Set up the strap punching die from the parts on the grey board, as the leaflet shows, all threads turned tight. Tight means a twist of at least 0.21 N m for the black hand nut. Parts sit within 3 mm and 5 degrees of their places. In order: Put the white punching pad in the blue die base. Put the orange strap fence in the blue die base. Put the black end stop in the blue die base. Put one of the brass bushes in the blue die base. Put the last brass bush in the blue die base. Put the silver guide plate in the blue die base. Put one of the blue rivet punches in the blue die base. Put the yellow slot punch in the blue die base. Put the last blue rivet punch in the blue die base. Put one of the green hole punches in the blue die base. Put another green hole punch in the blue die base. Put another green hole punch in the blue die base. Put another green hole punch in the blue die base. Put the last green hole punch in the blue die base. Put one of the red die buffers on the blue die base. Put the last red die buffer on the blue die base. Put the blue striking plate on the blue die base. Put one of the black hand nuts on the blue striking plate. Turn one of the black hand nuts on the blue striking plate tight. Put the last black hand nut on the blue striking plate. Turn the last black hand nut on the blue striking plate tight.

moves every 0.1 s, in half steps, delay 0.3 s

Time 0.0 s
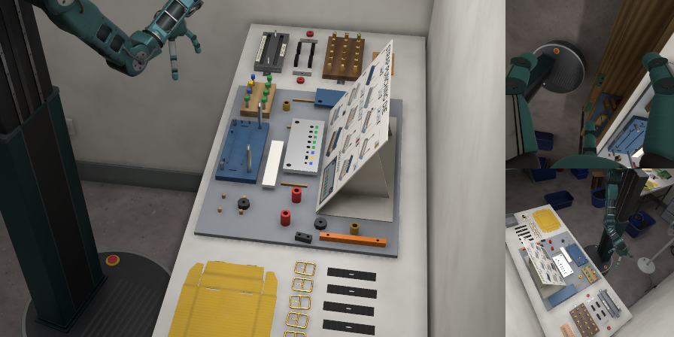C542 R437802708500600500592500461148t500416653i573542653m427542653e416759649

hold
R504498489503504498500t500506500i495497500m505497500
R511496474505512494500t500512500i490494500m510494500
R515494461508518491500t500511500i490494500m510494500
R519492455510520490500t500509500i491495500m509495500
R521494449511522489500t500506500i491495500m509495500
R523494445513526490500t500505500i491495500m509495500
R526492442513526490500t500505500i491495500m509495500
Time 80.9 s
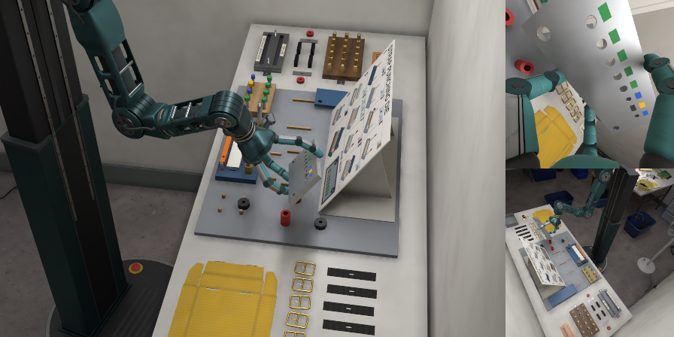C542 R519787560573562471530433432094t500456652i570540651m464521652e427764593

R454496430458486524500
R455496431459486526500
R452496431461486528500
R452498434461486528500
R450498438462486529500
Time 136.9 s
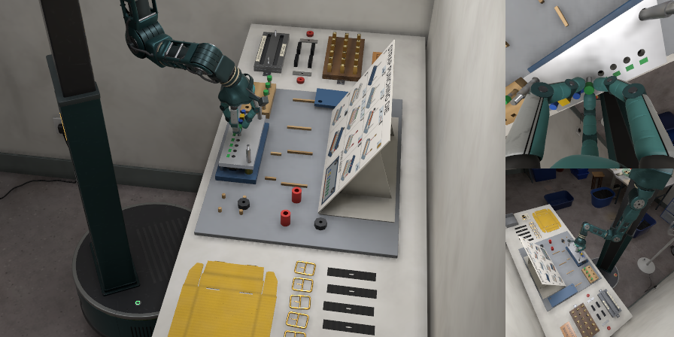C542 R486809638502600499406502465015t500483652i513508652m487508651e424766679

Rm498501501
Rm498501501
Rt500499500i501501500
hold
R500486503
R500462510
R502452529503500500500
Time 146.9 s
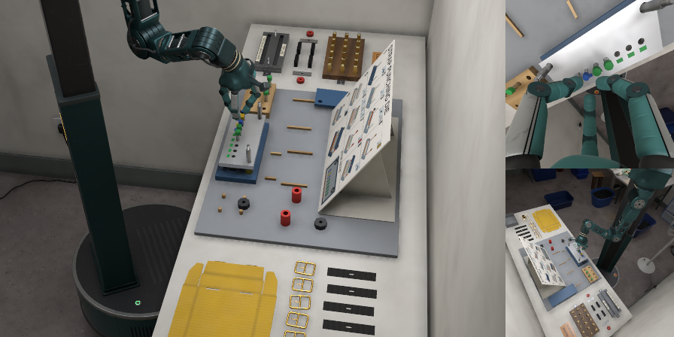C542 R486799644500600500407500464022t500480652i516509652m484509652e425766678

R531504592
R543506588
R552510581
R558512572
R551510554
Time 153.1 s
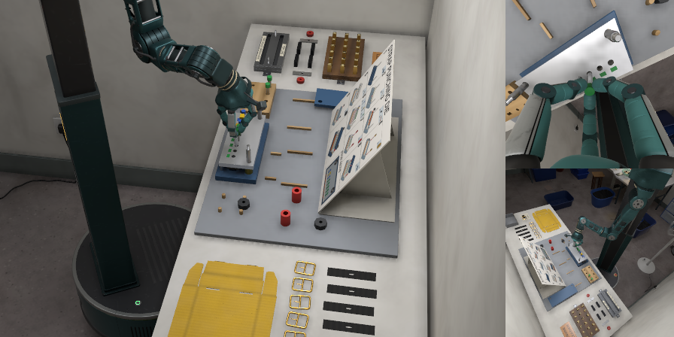C542 R484804627501600500406501465010t500487652i511506651m489507651e429765671

R500516500
hold
R500502500
hold
hold
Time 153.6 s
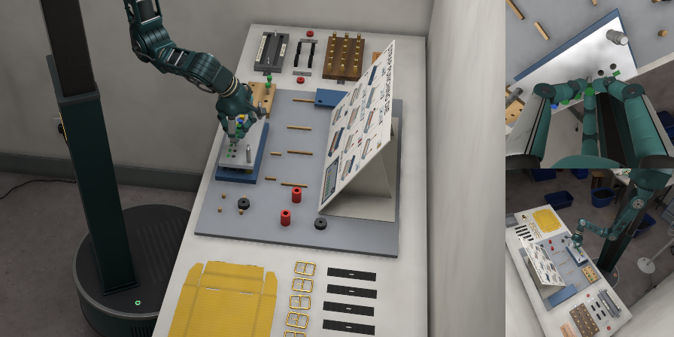C542 R485809627501600500406501465010t500487652i511506651m489507651e428765672

R500500500t500505498i494496497m506496497
Rt500499500i499500500m501500500
Ri501500500m499500500
Rt500499500i501501500m499501500
Rt500498499i502501499m498501499
Ri502501499m498501499
Rt500498500
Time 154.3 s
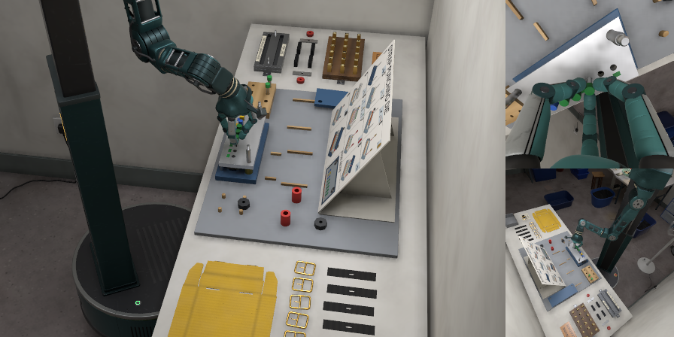C542 R485809627501600499406501465013t500485652i513507652m487507652e428765672

Rt500498501i502501501m498501501
Rt500498501i502501501m498501501
Ri502501501m498501501
Rt500498501
hold
Rt500499500
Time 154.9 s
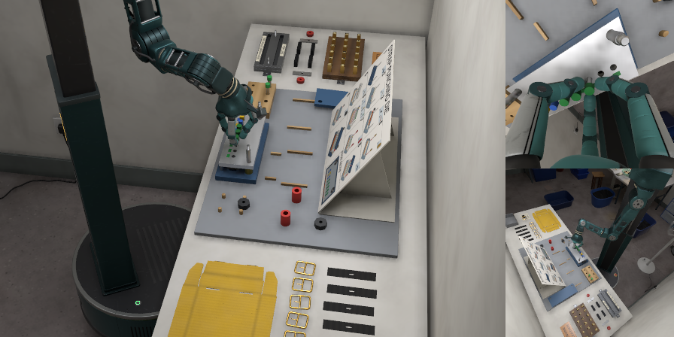C542 R485809627501600499406501465019t500482652i515509652m485509652e428765672

hold
R499484506
R498458514
R494450535i501501500
R488460567
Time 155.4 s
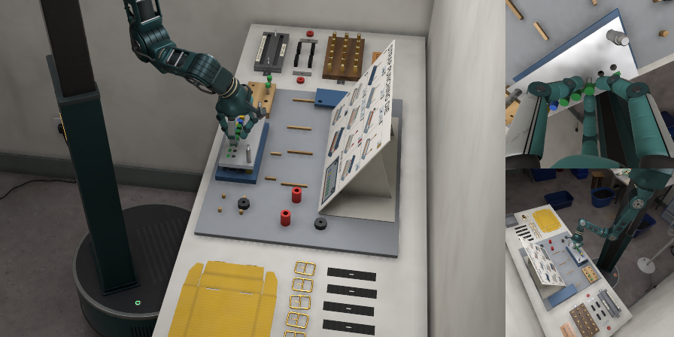C542 R484809627501600500406501465022t500480652i516509652m484509652e428765672

R485476592
R486490604
R492500607
R502502607503500500500
R516502603
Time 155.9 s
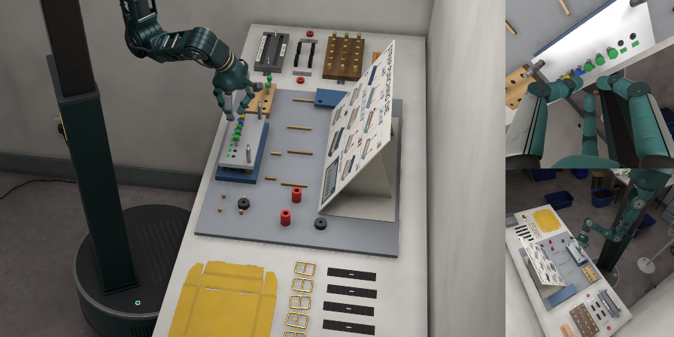C542 R482799643501600499406500465022t500480652i517510652m484509652e423766679

R533504598
R548506592
R560508588
R569508583
R572506578
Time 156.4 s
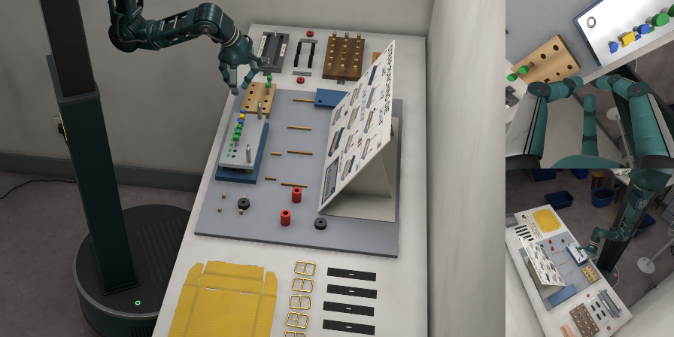C542 R486800672500600500406500465022t500480652i517510652m484510652e411766687

R564506567
R546504550
R529502531
R511500511
hold
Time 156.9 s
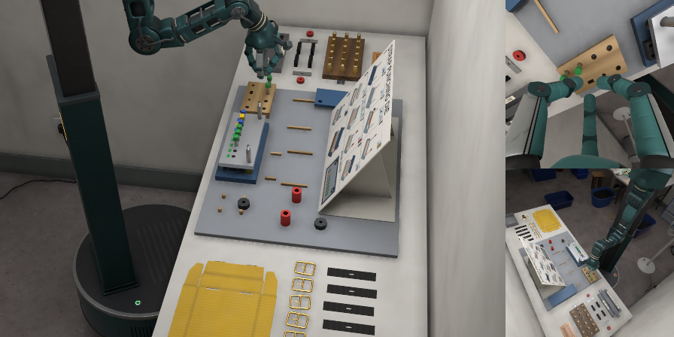C542 R504802692500600500406500465022t500480652i517510652m484510652e424766684

R499500498
hold
hold
R500516500
R502534499501500502500
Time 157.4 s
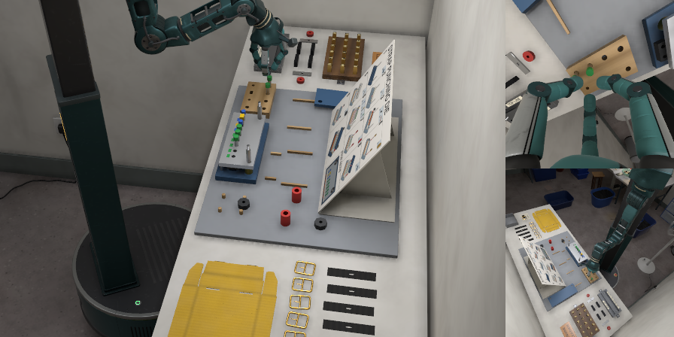C542 R506802695500600500406500465022t500480652i517510652m484510652e427766684

R500550500
R500556500
R500548500
R500532500
R499514498
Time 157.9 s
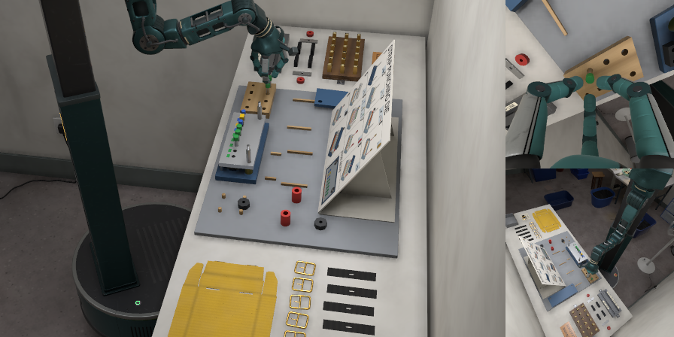C542 R506810695499600501406500465022t500480652i517510652m484510652e426766684

R499504498
R500500500
Rt500503500i498499500m501499500
Rt500505500i496498500m503498500
hold
Rt500504500i496498500m503498500
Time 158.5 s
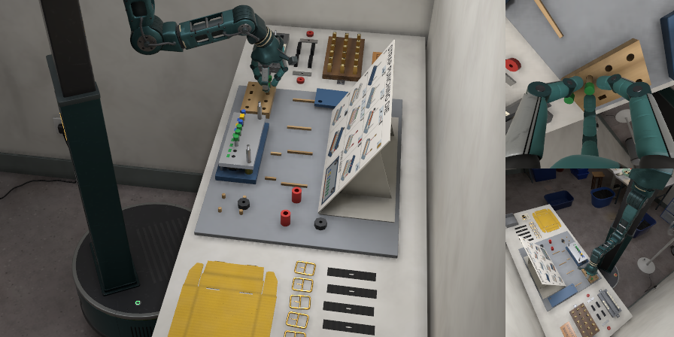C542 R506816695500600501406500465022t500480652i517510652m484510652e424766684

Rt500501500i499499500m501499500
Rt500504498i496498498m504498498
Rt500508496i491495495m509495495
Rt500512494i486492492m514492492
Rt500510495
hold
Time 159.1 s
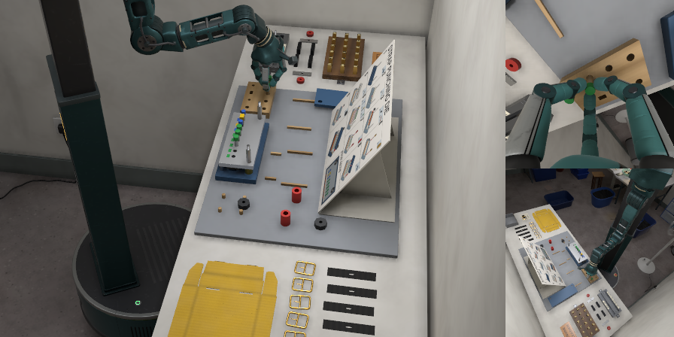C542 R506816695500600501406500465013t500486652i513508652m487508652e424766684

hold
R500472500
R500440500
R496418495
R487410487
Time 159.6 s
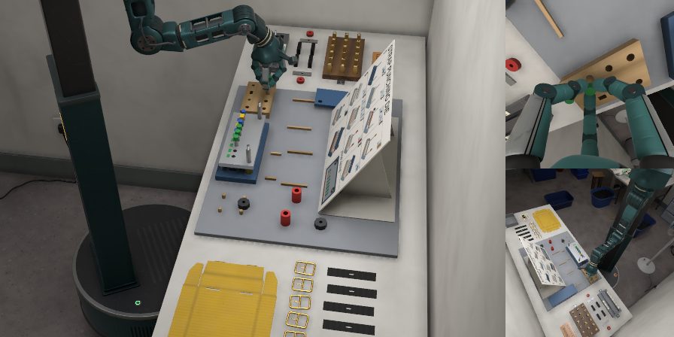C542 R506816695500600501406500465010t500488651i512507651m488507651e424766684

R470422468
R451442447
R440462432
R434476424498500501500
R436482420
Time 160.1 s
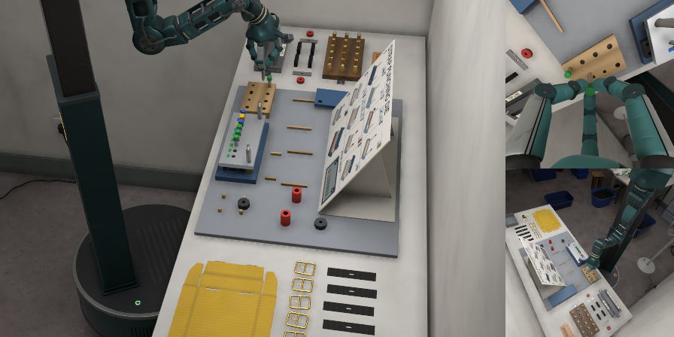C542 R502795690500600501406501465010t500488651i512507651m488507651e426766684

R444482417
R455484411
R465488406
R479492400
R489494397
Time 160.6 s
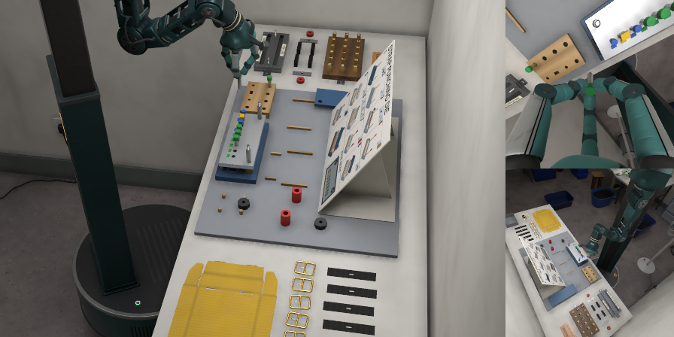C542 R485788668501600501406501465010t500488651i512507651m488507651e418766684

R499496397
R509500397
R513504402
R512512407
R508540428
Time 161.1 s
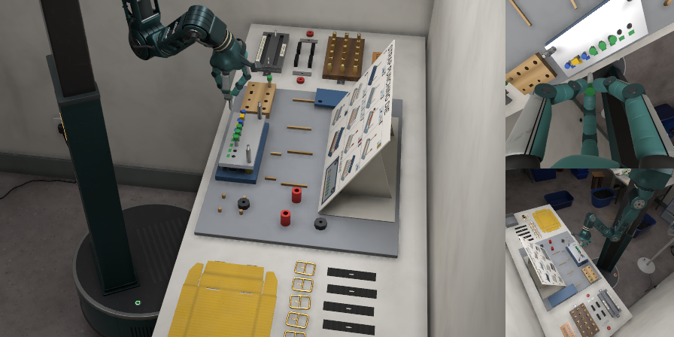C542 R481786641500600501406500465010t500488651i512507651m488507651e426765676

R506564455497500500500
R503562480
R499548496
R498526501
hold
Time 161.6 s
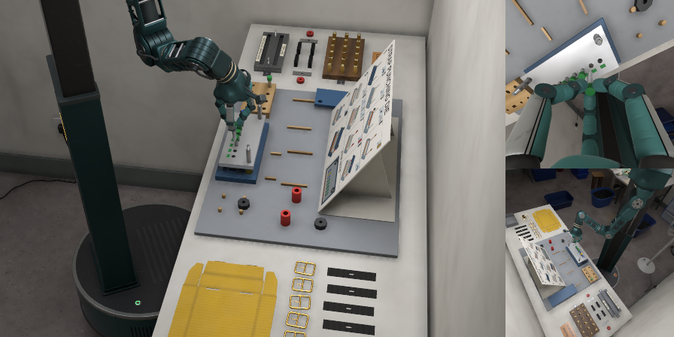C542 R484796622500600500406500465010t500488651i512507651m488507651e432763665

hold
R502500499
hold
R501500502
R501506502
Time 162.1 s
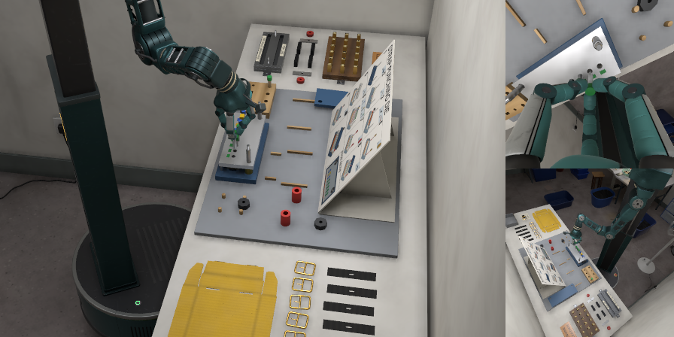C542 R484801621500600500406500465010t500488651i512507651m488507651e431764667

R501514502501498502500
R501518502
R500518500
R500520500
R500518500
